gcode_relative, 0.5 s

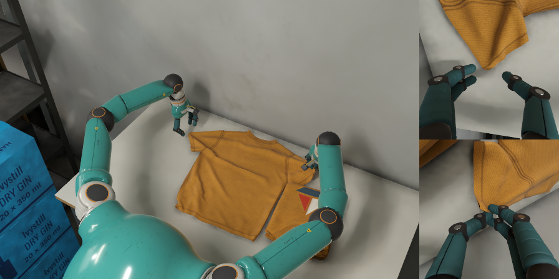R 749 -146 59, 34 26 -90, 21 92 34, 0, tips 0 -2 144, 12 6 147, -12 -2 145. L 654 368 49, 14 -6 -99, -99 -3 -14, 46, tips 0 32 145, 12 -31 147, -12 -31 146. Camera -362 -589 1327, 55 46 -70, 60 -80 -5

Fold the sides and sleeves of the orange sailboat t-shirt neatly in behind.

T2 G91 G1 X-0.9 Y7.7 Z14.3 A1.1 B1.1 C8.3 S46.1
